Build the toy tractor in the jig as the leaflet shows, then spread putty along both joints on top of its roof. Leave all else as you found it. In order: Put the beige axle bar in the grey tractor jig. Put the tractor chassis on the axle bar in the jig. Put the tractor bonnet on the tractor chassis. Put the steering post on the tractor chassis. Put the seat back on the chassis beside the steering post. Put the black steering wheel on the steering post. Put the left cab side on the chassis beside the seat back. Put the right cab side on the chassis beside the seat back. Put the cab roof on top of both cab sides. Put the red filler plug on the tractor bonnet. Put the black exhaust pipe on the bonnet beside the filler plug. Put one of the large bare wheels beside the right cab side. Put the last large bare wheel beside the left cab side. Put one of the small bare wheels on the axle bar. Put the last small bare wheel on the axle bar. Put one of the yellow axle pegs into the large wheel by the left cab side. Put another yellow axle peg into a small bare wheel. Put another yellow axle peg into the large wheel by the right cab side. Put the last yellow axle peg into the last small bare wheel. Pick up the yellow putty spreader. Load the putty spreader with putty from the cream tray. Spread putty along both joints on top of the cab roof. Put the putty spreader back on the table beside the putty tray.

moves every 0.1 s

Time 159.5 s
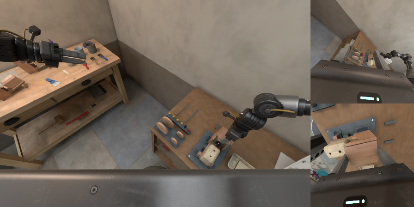C554 R599665310500600499570501571087e644561287 L419576365575550544566439457070e343543275 E500555

hold
hold
R500498500
R500491499
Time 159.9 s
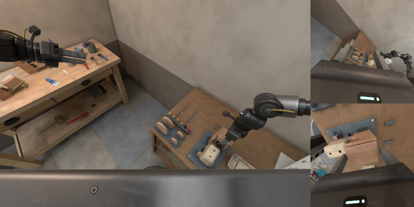C554 R599665309500600499570501571096e644561287 L419576365575550544566439457070e343543274 E500555

R499483500
R496474503500499501500
R489473507501496502500
R476482514502492504500
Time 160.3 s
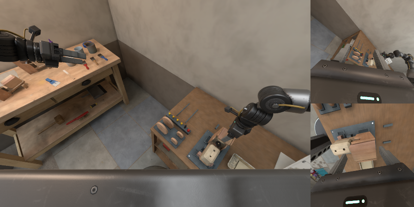C554 R596655311498600500568501574096e645557286 L419576365575550544566439457070e343543275 E500555

R463496522502487506500
R453511528503484508500
R451523530504483508460e474516535
R451532529505484508460e472522533
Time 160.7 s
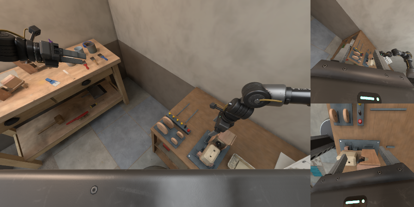C554 R578661322487599503550504587096e637560297 L419576365575550544566439457070e343543274 E500555

R453536528506484508460e471527529
R455540526506485508500
R461541524506487507460
R471545518505490505472
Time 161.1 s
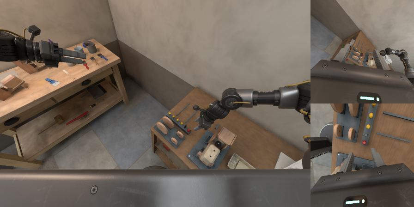C554 R561676332477597506532502595044e625572308 L419576365575550544566439457070e343543274 E500555

R483547511503494503500
R493546504
R499541501
R502531499501500500500
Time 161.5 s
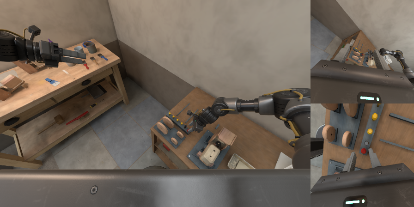C554 R557694334475597506528501596038e618584310 L419576365575550544566439457070e343543274 E500555

R502519499
R501509500
hold
hold
hold
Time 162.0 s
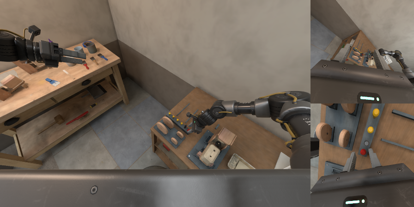C554 R558697334475597507528500596038e617588310 L419576365575550544566439457070e343543274 E500555

hold
hold
hold
R501500499
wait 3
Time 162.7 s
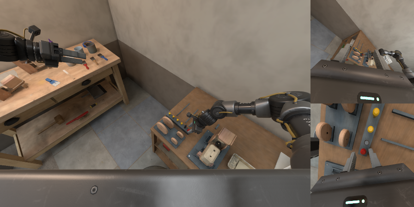C554 R558697334475597507528500596038e617588309 L419576365575550544566439457070e343543274 E500555

R500507501
R501513501
R501516501
R501514501
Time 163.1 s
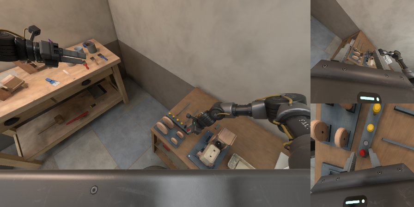C554 R558702334475597507528500596038e615590309 L419576365575550544566439457070e343543274 E500555

R500511500
R500507499
R500503500
R500501500501500500471
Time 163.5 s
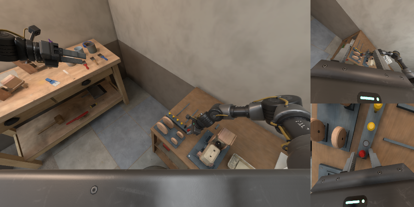C554 R558705334475597507528500596038e614592309 L419576365575550544566439457070e343543274 E500555

hold
R500500500500500500500
hold
hold
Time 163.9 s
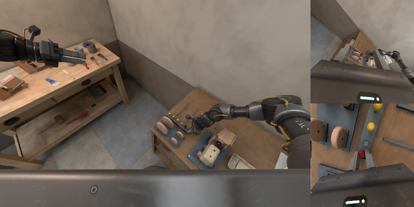C554 R558705334475597507528500596018e614593309 L419576365575550544566439457070e343543274 E500555

hold
R500499500
R500493499
R500485500e504488503
R500473500
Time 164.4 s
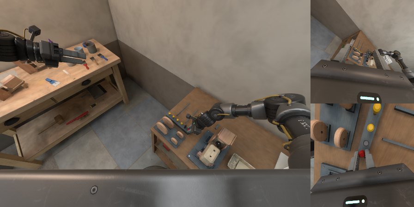C554 R558702334475597508528500596018e615591309 L419576365575550544566439457070e343543274 E500555

R501462499
R504454494500498500500
R507450488499496500500
R513451477499491499500
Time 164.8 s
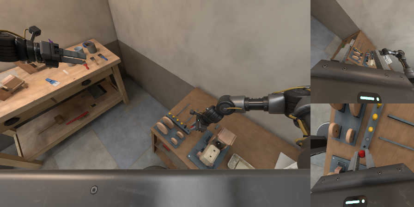C554 R560683331475597507525500597018e622580308 L419576365575550544566439457070e343543274 E500555

R519455467499487499500
R525464457499483499500
R529472451499481500500e534476468
R531483447499480500500e532483464
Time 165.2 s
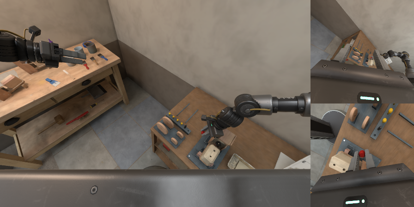C554 R570668314475597501501499600018e635568299 L419576365575550544566439457070e343543274 E500555

R531492447499480500500e530489461
R529499450499481500500e525496461
R525501456499483501500e520496465
R517505471499489501500
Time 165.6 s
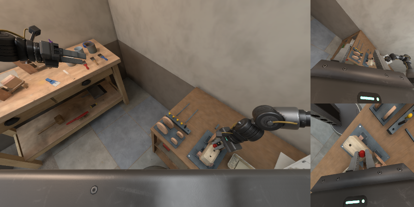C554 R581668295475597494477500597018e645565284 L419576365575550544566439457070e343543275 E500555

R509508484500494500500
R503512494
R501513498
hold
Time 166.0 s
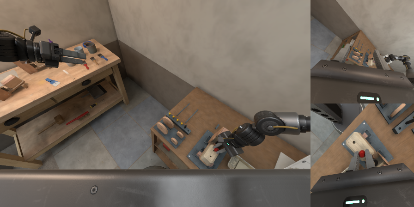C554 R582672293476597493474500596018e646567281 L419576365575550544566439457070e343543274 E500555

R500503500
hold
hold
hold
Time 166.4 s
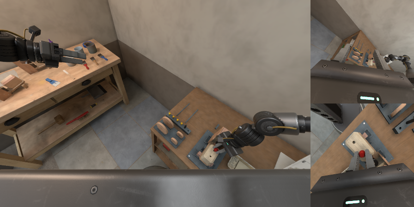C554 R582673293476597494474500596018e646567281 L419576365575550544566439457070e343543275 E500555

R500501500500500501500
R501503501499500502500
R501504501
R501505501
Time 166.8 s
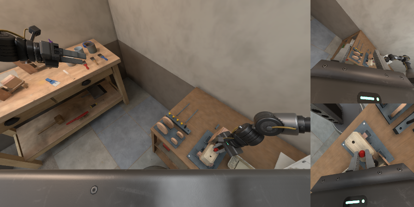C554 R582674293474596493474500596018e646568281 L419576365575550544566439457070e343543274 E500555

R500506500
R500506499
R500506499
R500506500
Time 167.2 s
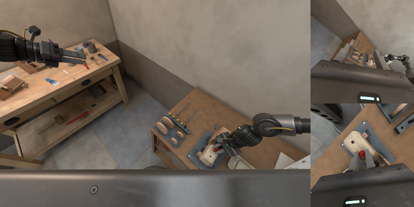C554 R583676293474596493474500597018e646569281 L419576365575550544566439457070e343543274 E500555

R500506500
R500506500
R500500500
hold
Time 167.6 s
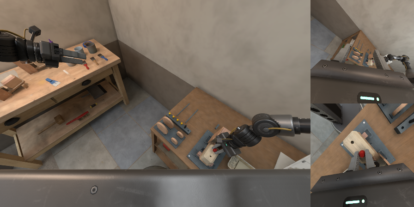C554 R583677293474596493474500596018e645570282 L419576365575550544566439457070e343543275 E500555

hold
hold
hold
hold
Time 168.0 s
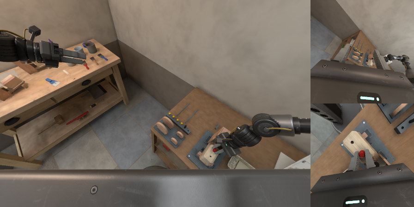C554 R582677293474596493474500596018e645570282 L419576365575550544566439457070e343543275 E500555

R500500500500500500513
hold
hold
hold
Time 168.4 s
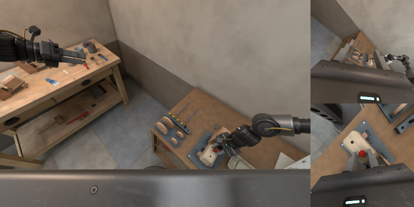C554 R582677293474596493474500596031e645570282 L419576365575550544566439457070e343543274 E500555

hold
R500495499
R500488499
R499477501
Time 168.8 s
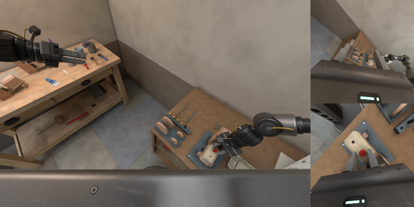C554 R582674293474596493474500596031e646569281 L419576365575550544566439457070e343543274 E500555

R497469504500500501500
R490472514499500505500
R481481527498500509500
R472491541497501512500
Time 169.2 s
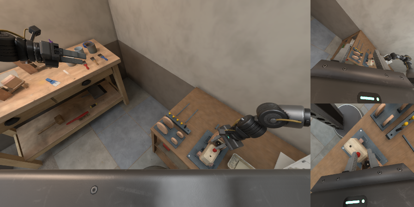C554 R577664300466594492474499597031e647564281 L419576365575550544566439457070e343543275 E500555

R466496550496501514500e481502535
R463499554495501516500
R461500556496501517500
R462507553496501517500
